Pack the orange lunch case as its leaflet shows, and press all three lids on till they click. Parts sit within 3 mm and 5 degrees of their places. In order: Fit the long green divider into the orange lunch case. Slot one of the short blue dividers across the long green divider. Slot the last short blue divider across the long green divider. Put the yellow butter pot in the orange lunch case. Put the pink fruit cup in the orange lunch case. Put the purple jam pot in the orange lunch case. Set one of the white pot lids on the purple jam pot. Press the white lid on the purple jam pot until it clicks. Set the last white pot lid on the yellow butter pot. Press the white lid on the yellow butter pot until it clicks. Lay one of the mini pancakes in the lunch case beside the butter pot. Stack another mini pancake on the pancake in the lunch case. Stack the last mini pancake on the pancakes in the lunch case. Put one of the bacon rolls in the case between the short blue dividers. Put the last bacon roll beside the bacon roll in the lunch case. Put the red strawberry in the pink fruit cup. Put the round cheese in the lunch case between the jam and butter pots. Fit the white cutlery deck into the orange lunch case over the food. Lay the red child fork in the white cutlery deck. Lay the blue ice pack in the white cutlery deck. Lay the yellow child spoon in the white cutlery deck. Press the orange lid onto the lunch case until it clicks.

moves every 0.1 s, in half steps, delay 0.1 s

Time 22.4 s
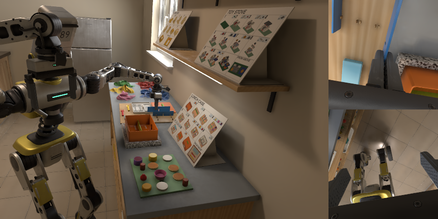C522 R423566408500600500443500418110e354532411 L492648613501600501523500403002e420585620

L439468405e459494506
L441472404498498501500e468500505
L440478403498496501500e478496502
L438486404e487498500
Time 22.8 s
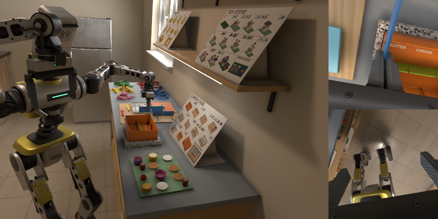C522 R423566408500600500443500418110e354531411 L479642593501600501525501403002e412584621

L438496404497498502500
L445500413497498502500
L457502432
L473502455
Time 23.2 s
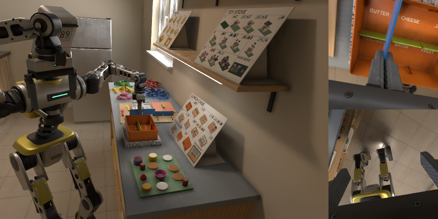C522 R423566408500600500443500418110e354532411 L468641575501600500526500404002e412583621

L488502479
hold
L500500500
hold
L500506503500508500500
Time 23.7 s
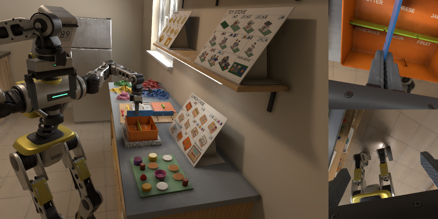C522 R423566408500600500443500418110e354532411 L466641572500600500526500404002e413583621

L499518506500526500500e494504502
L499528508500532500500e497508500
L499534506500526500500
L500536503500508500500
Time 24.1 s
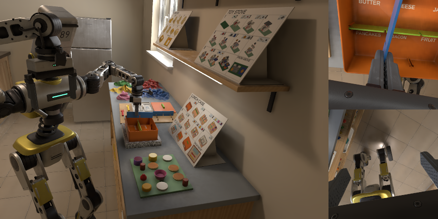C522 R423566408500600500443500418110e354531411 L466645574500600500509500400002e412584621

L500536497500488500500
L501534494500474500500
L501530494500470500500
L500532497500476500500
